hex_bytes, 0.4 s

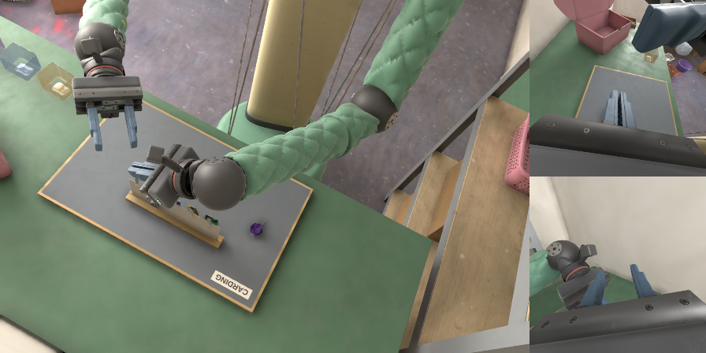R -149 632 380, 28 1 -96, -95 -13 -28, 45. L -125 742 386, -73 57 37, 45 0 89, 3. Camera 1749, 14 87 46, 99 -16 0

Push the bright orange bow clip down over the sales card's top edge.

8007FD8038018008009856C480A8D9801800800FFF
